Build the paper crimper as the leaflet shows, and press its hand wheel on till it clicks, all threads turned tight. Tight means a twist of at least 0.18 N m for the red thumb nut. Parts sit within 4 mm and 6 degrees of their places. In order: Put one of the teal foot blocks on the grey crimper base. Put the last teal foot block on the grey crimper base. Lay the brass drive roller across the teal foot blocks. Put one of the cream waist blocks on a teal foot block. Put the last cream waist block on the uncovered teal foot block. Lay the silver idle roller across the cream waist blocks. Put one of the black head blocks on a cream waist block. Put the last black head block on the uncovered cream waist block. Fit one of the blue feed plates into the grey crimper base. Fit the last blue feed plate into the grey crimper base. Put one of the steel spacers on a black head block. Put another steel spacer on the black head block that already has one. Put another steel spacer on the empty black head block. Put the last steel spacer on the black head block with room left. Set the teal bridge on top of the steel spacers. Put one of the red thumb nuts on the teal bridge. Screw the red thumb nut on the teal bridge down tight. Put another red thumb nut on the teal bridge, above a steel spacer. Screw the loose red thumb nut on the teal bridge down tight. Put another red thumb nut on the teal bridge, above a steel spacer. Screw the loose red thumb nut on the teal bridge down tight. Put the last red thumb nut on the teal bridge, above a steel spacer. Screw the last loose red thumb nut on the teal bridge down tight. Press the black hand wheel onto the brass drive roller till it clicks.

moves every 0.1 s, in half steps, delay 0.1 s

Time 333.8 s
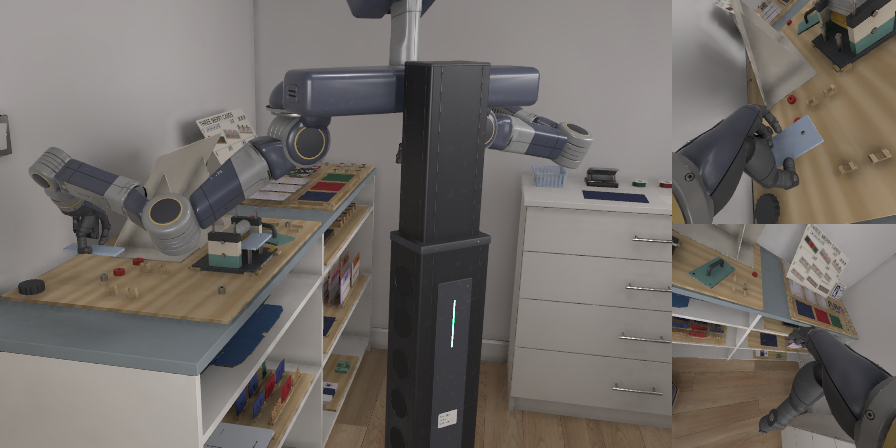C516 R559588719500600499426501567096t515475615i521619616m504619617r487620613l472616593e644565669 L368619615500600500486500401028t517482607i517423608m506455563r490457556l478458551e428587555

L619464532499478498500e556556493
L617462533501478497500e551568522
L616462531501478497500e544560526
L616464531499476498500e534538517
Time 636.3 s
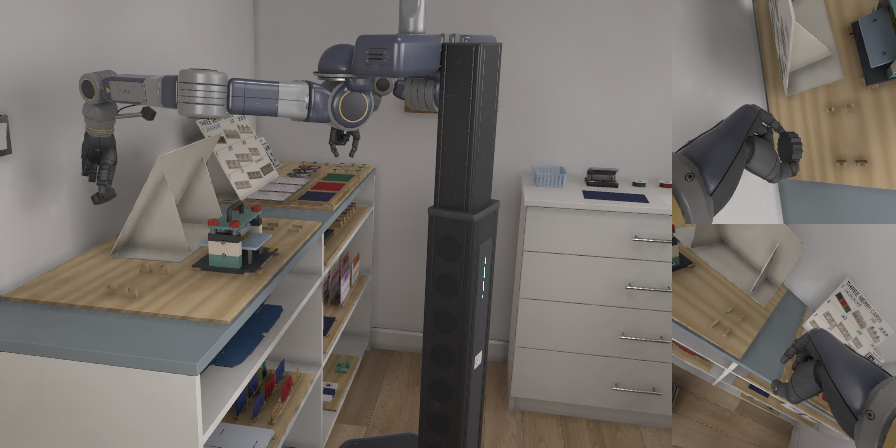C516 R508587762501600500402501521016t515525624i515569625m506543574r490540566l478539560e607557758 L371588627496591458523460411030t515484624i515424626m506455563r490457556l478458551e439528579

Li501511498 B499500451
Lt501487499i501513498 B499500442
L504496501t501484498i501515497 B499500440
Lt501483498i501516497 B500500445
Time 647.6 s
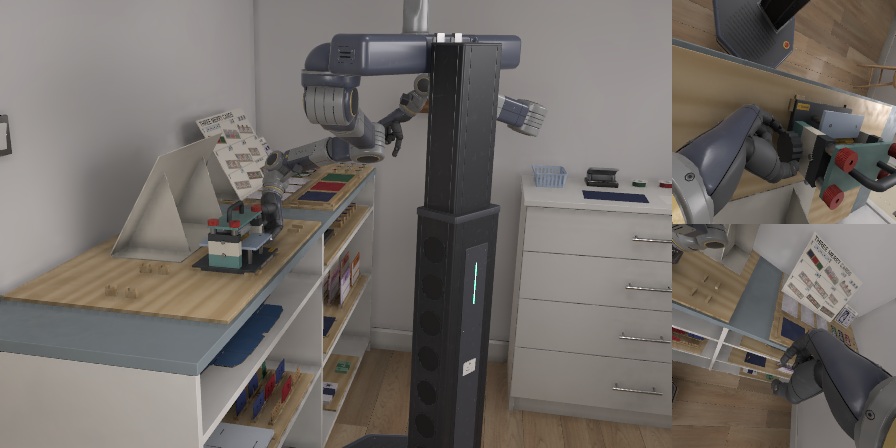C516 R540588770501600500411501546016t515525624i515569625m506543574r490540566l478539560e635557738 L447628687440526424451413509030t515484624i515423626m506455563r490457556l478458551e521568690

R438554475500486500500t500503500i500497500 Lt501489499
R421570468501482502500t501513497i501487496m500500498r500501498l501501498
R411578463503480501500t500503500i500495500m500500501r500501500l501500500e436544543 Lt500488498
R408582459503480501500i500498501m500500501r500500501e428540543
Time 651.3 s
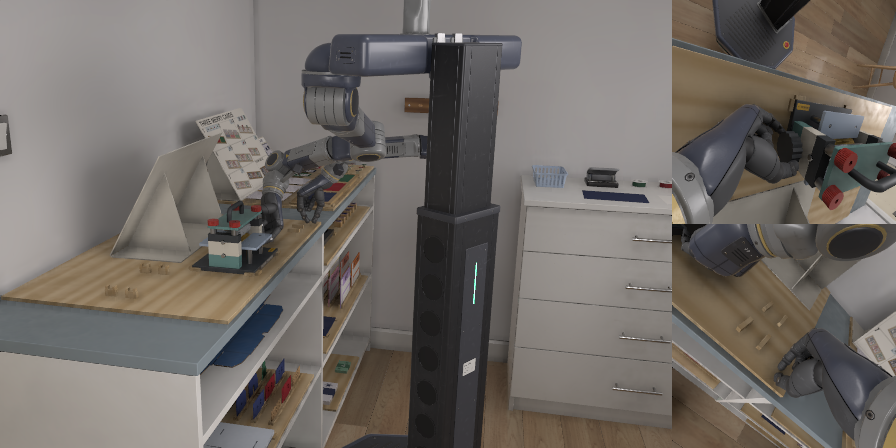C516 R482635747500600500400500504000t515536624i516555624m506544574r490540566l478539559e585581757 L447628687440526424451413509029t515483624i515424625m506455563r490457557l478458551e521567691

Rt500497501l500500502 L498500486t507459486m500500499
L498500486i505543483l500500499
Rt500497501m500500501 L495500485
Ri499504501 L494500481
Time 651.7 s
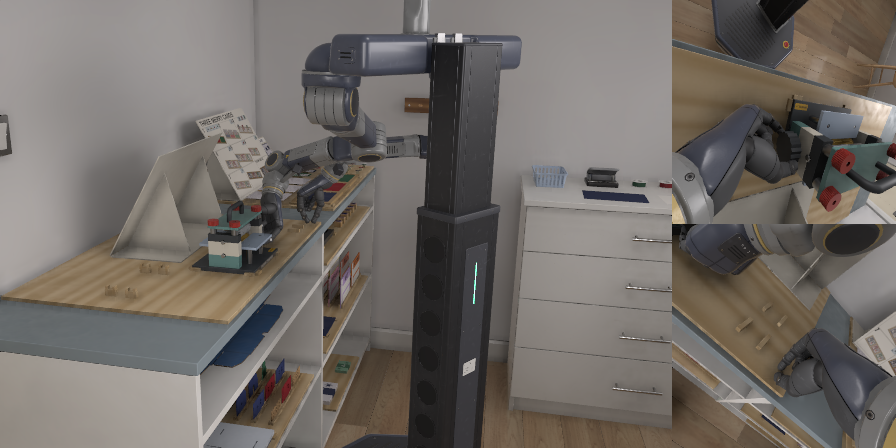C516 R482635747500600500400500504000t515537624i516555625m506544574r490540566l479539559e585580757 L447628686440526425451413509028t514482624i514424625m506455563r490457556l479458551e522568691

Rt499497501i499505501 L493500477
Rt499496501 L492500473
R501514496i499505501 L491500469
Ri499505502 L490500468t506459486
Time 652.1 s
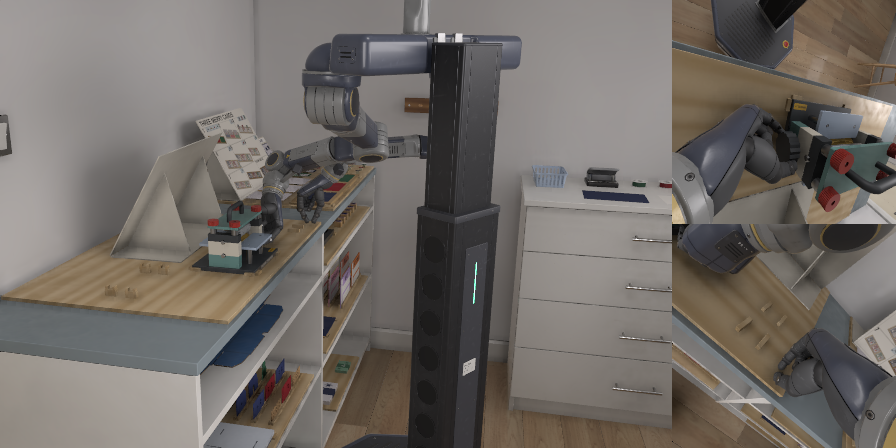C516 R482635748500600500400500504000t516537624i516556625m506544574r490540566l479539559e585581757 L447628685439526425451413509028t513482624i514424625m506455563r490457556l478458551e523568690

Rt498496502i499505502 L489500466
R501512496t498495502i499506502 L489500466
L489502470
Rt498495501i499506501 L490502474
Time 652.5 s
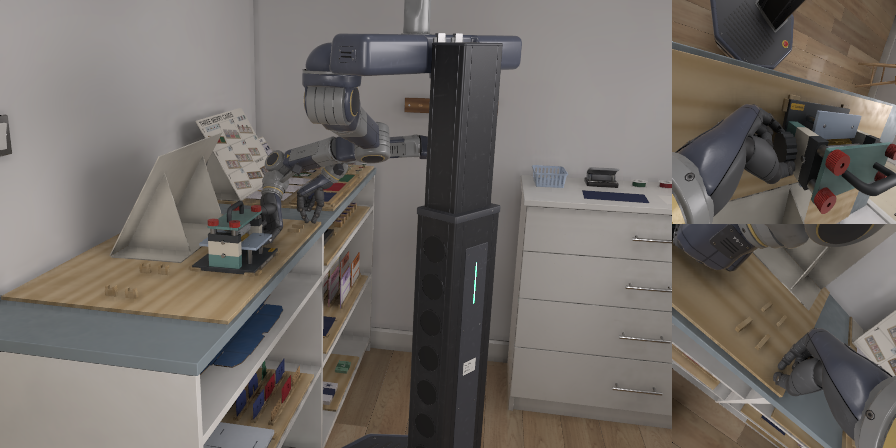C516 R482635748499600500400499504000t516537624i516557625m506544574r490540566l479539559e585581757 L447627683439527426451413509028t509482624i514424625m506455563r490457556l478458551e524568690

Ri499506501
Rt497494501
L492502480
L493502492
L496502501
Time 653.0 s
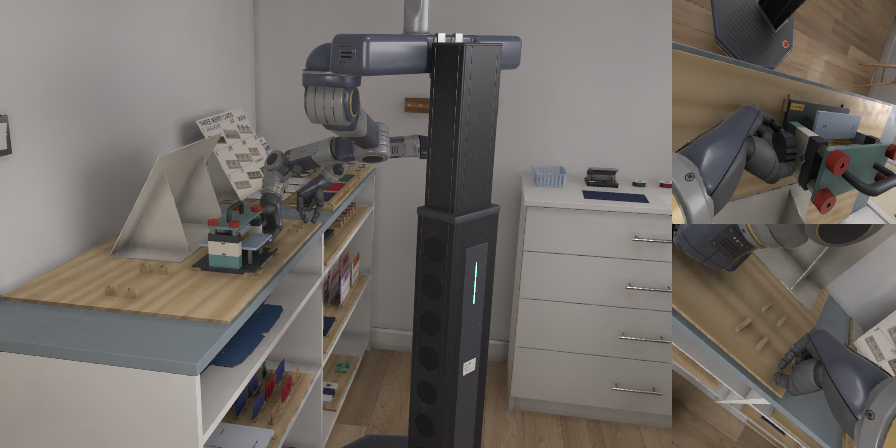C516 R482635747499600500400499504000t516536625i516558625m506544574r490540566l479539559e585581757 L447628683439527425451413509028t509482624i514424625m506455563r490457556l478458551e524568690

L497500505
L499500509
L502500512
R504516499 L504500511
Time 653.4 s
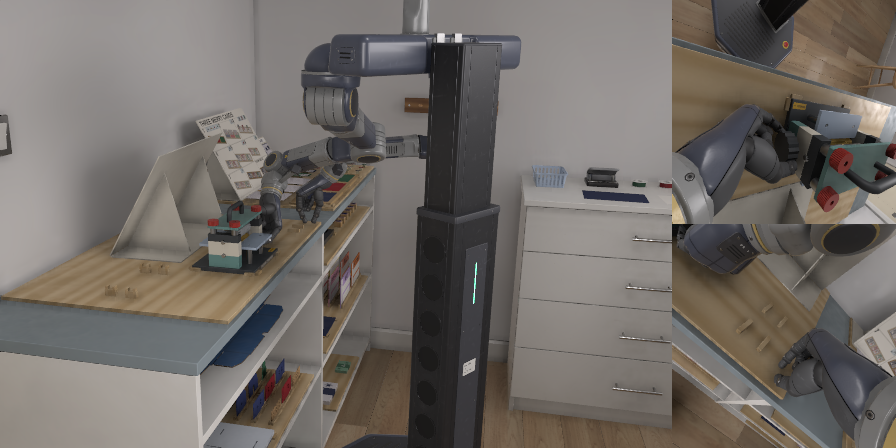C516 R481635747500600500400500504002t513535625i516560626m506544574r490540566l479539559e585581757 L446628685440526424451413509028t513482624i515424625m506455563r490457556l478458551e522568690

Rt500496501 Lt504459485
Ri500503501
Rt501496501
hold
Rt501496500
Ri499502500
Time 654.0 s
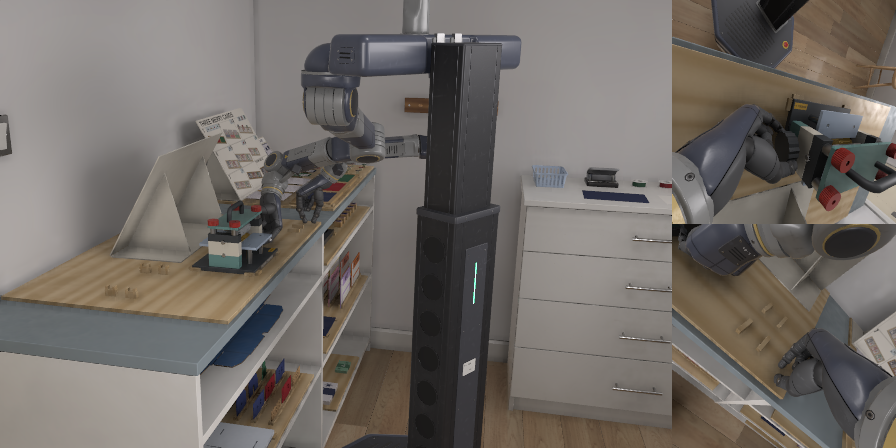C516 R482635747499600500400499504002t514535625i516559626m506544574r490540566l479539559e585581757 L446628685440525424451413510028t513482624i515424625m506455563r490457556l478458551e521568690

Rt501497500
Rt502498501
L501498504
L501498497
R504516501 L501500496t501476495i503525494
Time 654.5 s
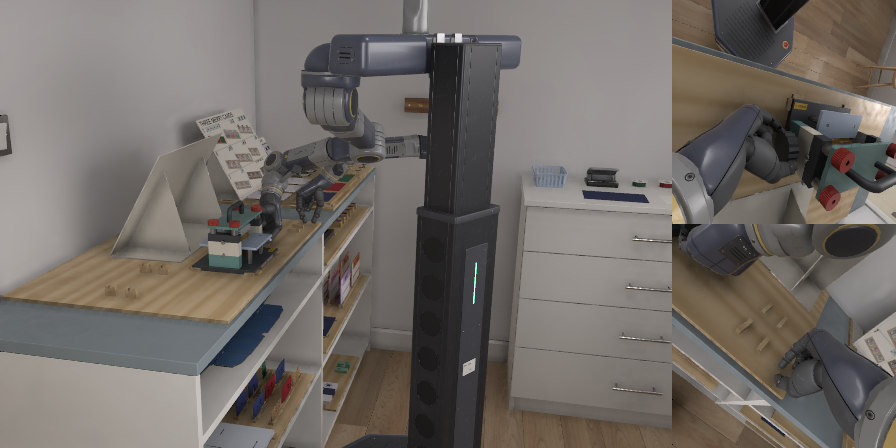C516 R482635747499600500400499504002t514534624i516560625m506544574r490540566l479539559e585581757 L446628685440526424451413509028t513482624i515424625m506455563r490457556l478458551e521568691

Rt503498501i500501501 L501500496t501498500i501503500
Lt501501500i500499500
Ri499500501 Lt501502500i500497500
Lt501503500i500497500
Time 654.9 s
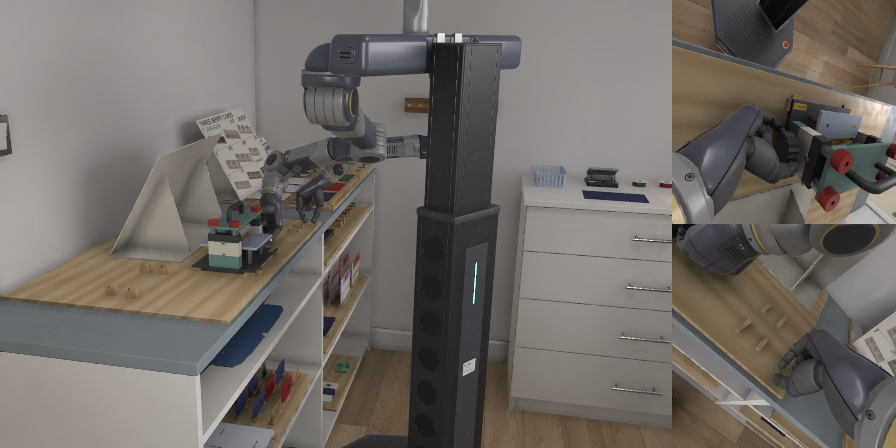C516 R482635747499600500400499504002t515534625i516559626m506544574r490540566l479539559e585581757 L447628685440526425451413509031t512484624i515422625m506455563r490457556l478458551e522568690

Ri499501500 Lt501508500i500494500m500501502r500501502l500501501
Rt502499500 Lt502509500i500491500m500501506l500502503
Lt502506500i500495500m500500507r500502506l501502506
Rt502499500 Lt501502500i500499500m500500506r500501504
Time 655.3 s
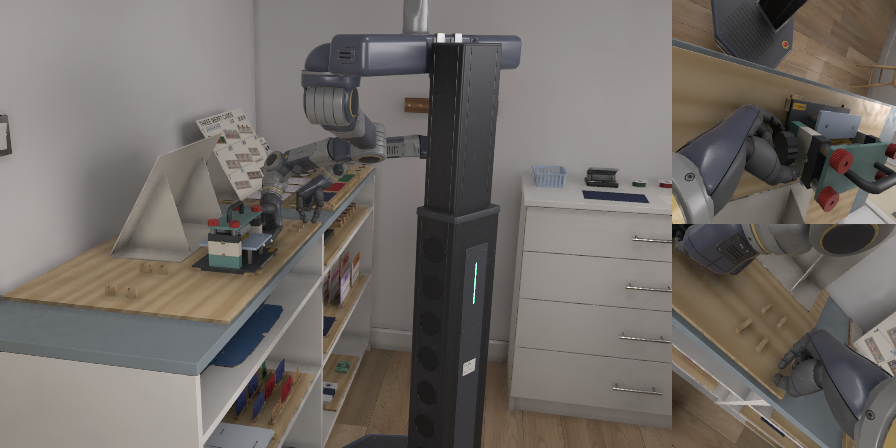C516 R481635747499600500400499504002t515534625i516559626m506544574r490540566l479539559e585581757 L446628685440526424451413509040t513491624i515416625m506456565r490458557l478459552e522568690

Lt501499500m500500506
Rt503500501 Lr500500502l500500502
Lr500500502
Rt503501501 Lr500500502l500500502
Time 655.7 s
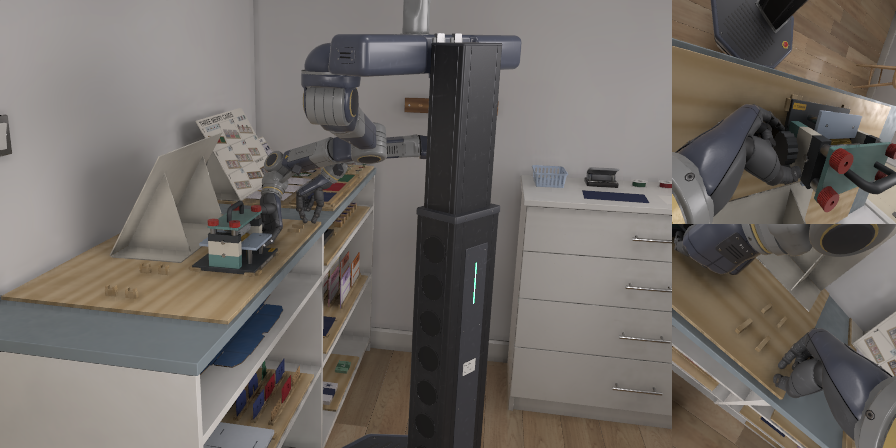C516 R482635747499600500400499504001t515535625i516559626m506544574r490540566l479539559e585581757 L446628685440526424451413509042t515492624i515414625m506456574r490459563l478461557e522568690

Lr500500502
Lr500500502l500500502
Rt502499500i500499500 L497500499
R503516497 Lr500501501
R503512497
R506504498
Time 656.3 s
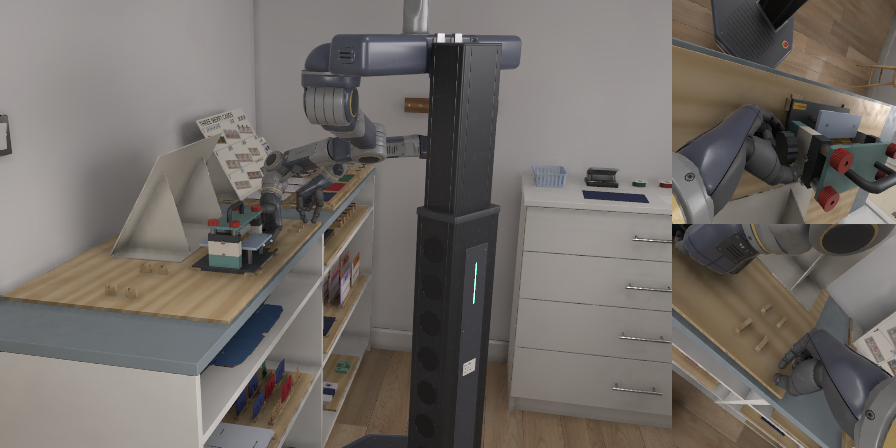C516 R482635747499600500400499504001t515535625i516559626m506544574r490540566l479539559e585581757 L446628685440526424451413509042t515492624i515414625m506456574r490460566l478461560e522568690

R511482501499502498500t502500500i500499499
R518454503499504498500t500500499
R530424508500508500500t498501500 L503498503
R543406512502510499500t498497500i499504500e536464516 L505500511
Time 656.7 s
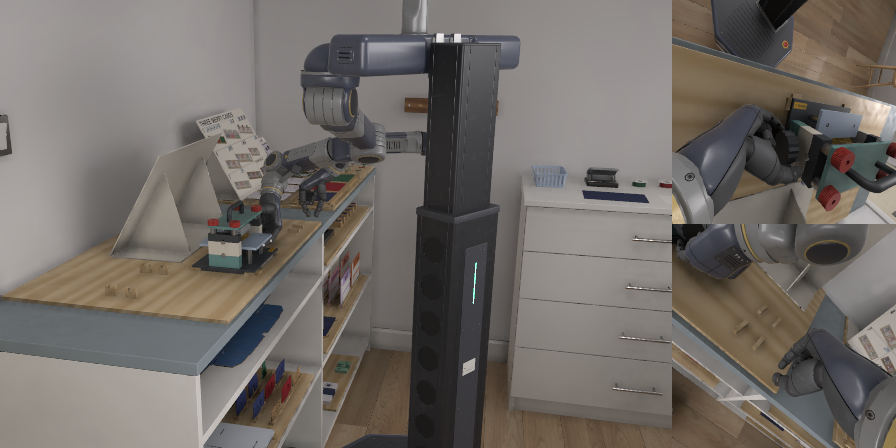C516 R484628748500600500400500506000t517535624i516557625m506544574r490540566l479539559e587579758 L446628685440526424451413510042t515492624i515414625m506456574r490460566l478461560e522569690

R553400517502510499500t499488500i499513500e543454518 L508500531
R558400520499510498500t499482500i499519501e546452515 L512500553
R561406521499510498500t500485500e549456508 L516498571502500499500
R561414521499510498500i500508500e551458503 L515494577504498499500
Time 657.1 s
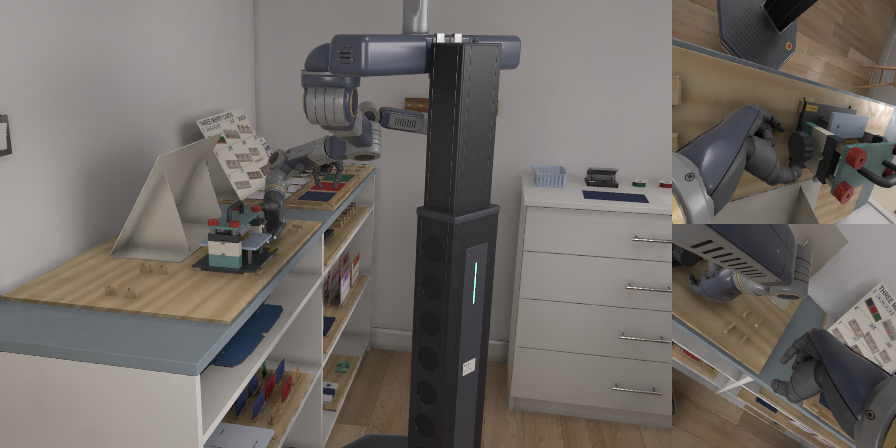C516 R496606753500600500401500514021t515522625i515572626m506544574r490540566l479539559e597571761 L449628694440526424451413510042t515492624i515414625m506456574r490460566l478461560e519567692

R560440519499510498500 L506478555511486496500
R556470518499508498500 L493458525522474491500
R541494512500506500500 L479434486536460487500e484428528
R525506505 L469416453545448484500e487412525
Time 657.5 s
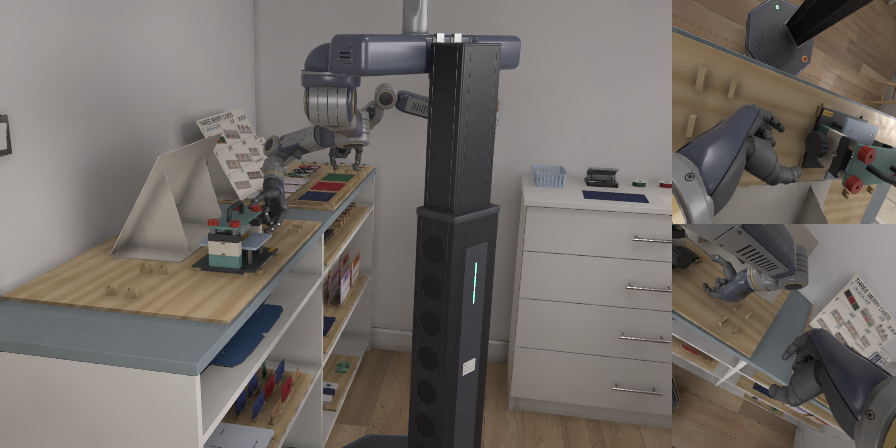C516 R509596758500600500402500521028t515517625i515577625m506544574r490540566l479539559e609565759 L449621704452538421447416492042t515492624i515414625m506456574r490460566l478461560e512560697

R511506501 L463410436549442483500e469406522
L460408431550440487500e449404518
Re500498500 L461408428550440493500e447404510
L463406428551442501500e448410501
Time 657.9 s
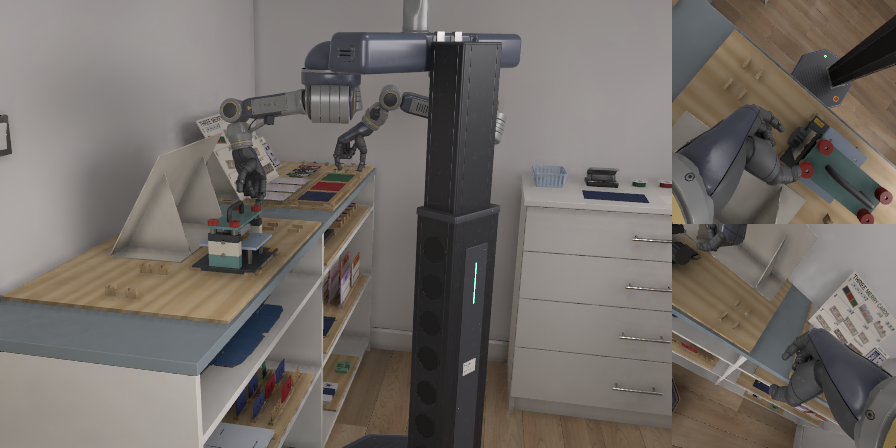C516 R511597758500600500402500522028t515516625i515577625m506544574r490540566l479539559e612565756 L443603691492570429454435440042t515492624i515414625m506456574r490460566l478461560e506540701

L467406427550442507500e450412493
L468410424552440513500
R501498496 L469430428549440516500
L471458434545442517500
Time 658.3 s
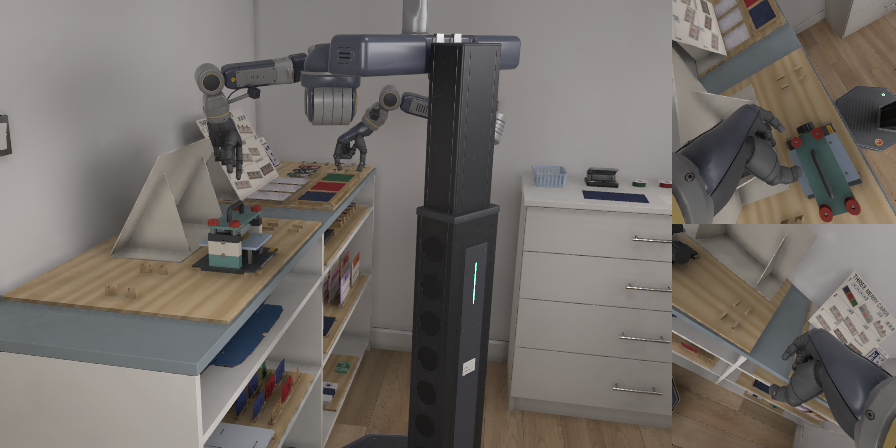C516 R511597758500600500402500522028t515516625i515577625m506544574r490540566l479539559e612566756 L436584677511593465494466406042t515492624i515414625m506456574r490460566l478461560e494519700

L475496447540448521500e453484490
L480530462534454521500
L488538476522468516500
L495528485512480511500
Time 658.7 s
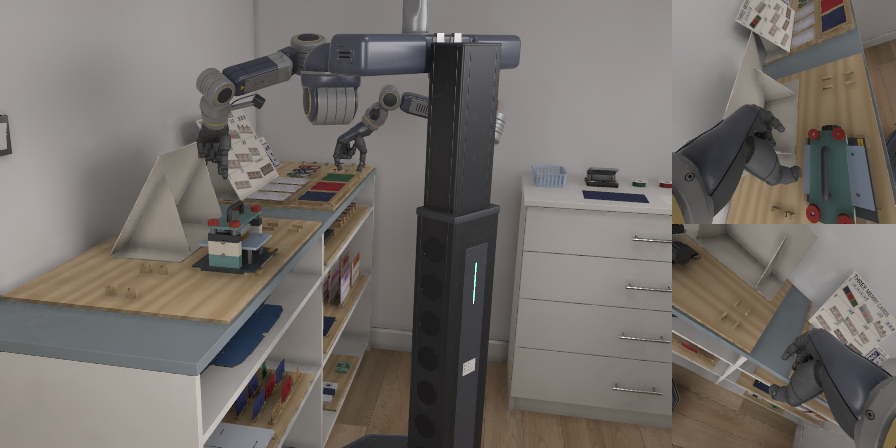C516 R511597758500600500402500522028t515516625i515577625m506544574r490540566l479539559e612566756 L431585669504600497533495406042t515492624i515414625m506456574r490460566l478461560e483514697

L500514492504490507500
L501504496
hold
hold
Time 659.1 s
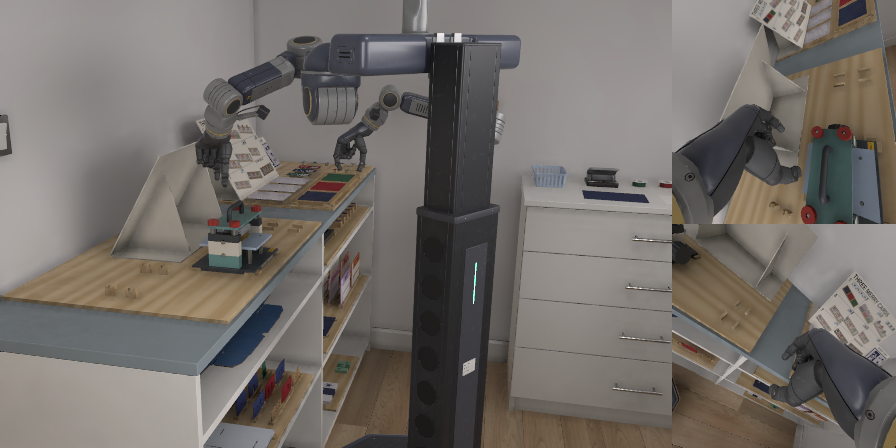C516 R511597758500600500402500522028t515516625i515577625m506544574r490540566l479539559e612566756 L430588668500600500539500408042t515492624i515414625m506456574r490460566l478461560e482515697

hold
hold
hold
hold
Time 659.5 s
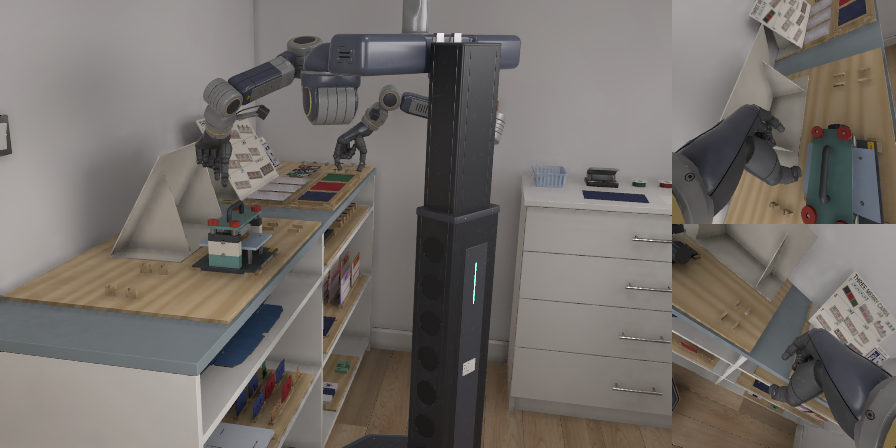C516 R511597758500600500402500522028t515516625i515577625m506544574r490540566l479539559e612566756 L430588668500600500539500408042t515492624i515414625m506456574r490460566l478461560e482515697

hold
hold
hold
hold
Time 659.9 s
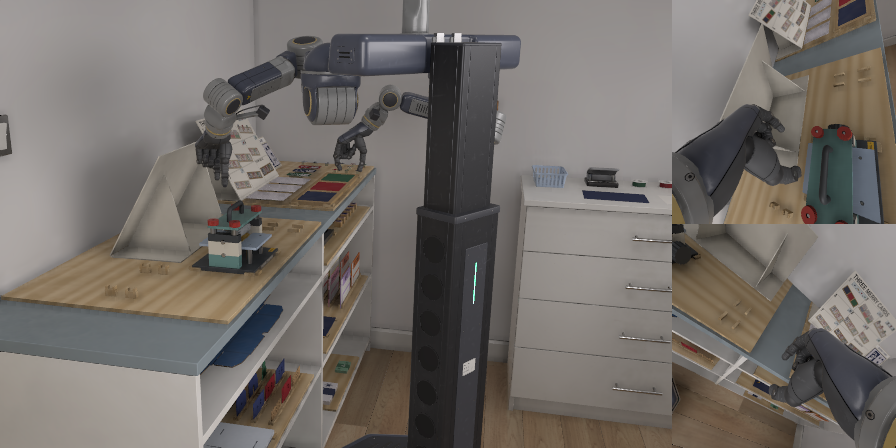C516 R511597758500600500402500522028t515516625i515577625m506544574r490540566l479539559e612566756 L430588668500600500539500408042t515492624i515414625m506456574r490460566l478461560e482515697

done
